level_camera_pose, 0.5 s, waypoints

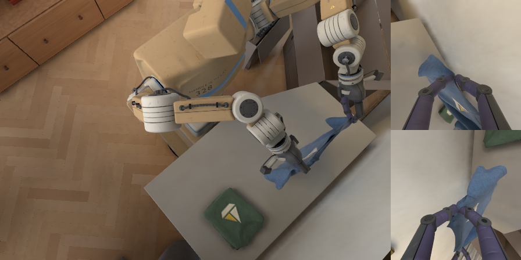R 298 767 104, 60 74 -31, -44 63 64, 0, tips 0 -3 146, 0 8 148. L 484 782 263, 38 76 -53, 15 -61 -78, 0, tips 0 5 147, 0 -11 147. Base. Camera 1941, -1 96 28, 100 2 0
R574692276560574469456563564000t500500500i500500500 L621695316538576447515439422000t500500500i500500500 B500500500

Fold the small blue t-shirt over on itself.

Rt500524485i500464476 Lt500476485i500536478
